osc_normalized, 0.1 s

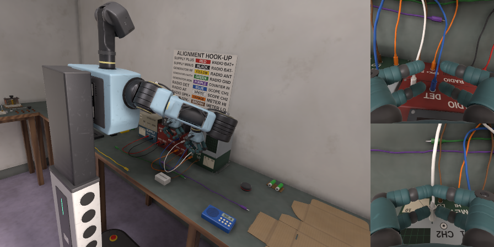R 417 -231 905, 4 0 -100, 0 100 0, 0, tips 19 -5 107, 19 5 107, -19 11 108, -19 -10 107. L 440 -52 924, 4 0 -100, -14 99 -1, 19, tips 19 18 109, 19 -17 109, -19 -17 109, -19 18 109. Base. Camera -402 -761 1403, 76 57 -32, 62 -78 10

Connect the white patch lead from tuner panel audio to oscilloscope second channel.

[0.025, 0.028, -0.029, 0.000, 0.000, 0.000, 1.00, 0.000, 0.000, 0.000, 0.000, 0.000, 0.000, 0.000, 0.000, 0.000, 0.000, 0.000, 0.000, -0.046, 0.068, 0.021, -0.002, 0.007, 0.086, 0.66, 0.000, 0.000, 0.000, 0.000, 0.000, 0.000, 0.000, 0.000, 0.000, 0.000, 0.000, 0.000, 0.000, 0.000, 0.000]
